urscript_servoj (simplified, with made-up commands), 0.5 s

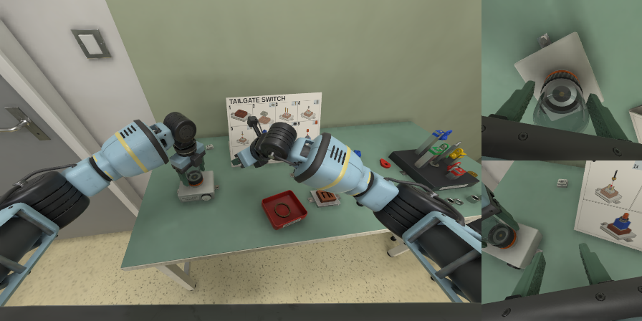R joints 83 23 -65 98 -133 69 27, 588 -5 160, 51 42 -75, 64 -77 0, 50. L joints 90 26 -69 78 69 -96 105, 570 171 91, -1 0 -100, 85 -53 -1, 76. Torso joints 448. Base. Camera 171 0 564, 71 0 -71, -1 -100 0
right: servoj([1.4555, 0.3949, -1.1273, 1.7094, -2.3221, 1.1967, 0.4686])
right: rq_move(139)
left: servoj([1.5705, 0.4612, -1.2116, 1.3614, 1.2062, -1.6827, 1.8321])
left: rq_move(79)
set_torso([0.448])
set_base([0.000, 0.000, 0.0000])

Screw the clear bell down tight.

right: servoj([1.4577, 0.3949, -1.1263, 1.7106, -2.3216, 1.1984, 0.4690])
left: servoj([1.5925, 0.4678, -1.2451, 1.3628, 1.2318, -1.6651, 1.5652])
left: rq_move(147)
set_base([0.000, 0.000, 0.0001])
